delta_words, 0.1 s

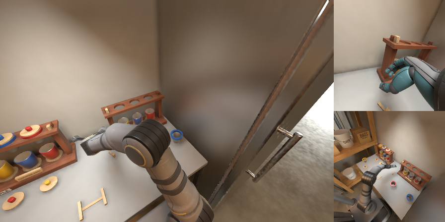R -358 540 456, -50 82 26, 28 -13 95, 28, tips 13 19 104, 20 60 106, 6 59 105. Base. Camera 710, 0 62 78, 100 0 0

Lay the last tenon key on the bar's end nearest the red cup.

R right 18 down 39 near 9 tipnear 1 cw 7 tipleft 6 open 1t500500500i500499500m500500500 B500500500
